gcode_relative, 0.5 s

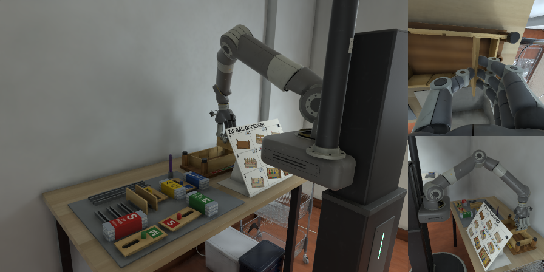R 687 -125 140, 2 -16 -99, 18 -97 17, 0, tips 0 -14 175, 30 10 177, 0 9 178, -30 9 178. Base. Camera -404 749 493, 81 -54 -24, -55 -84 2

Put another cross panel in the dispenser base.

G91 G1 X0.1 Y-0.1 Z-10.5
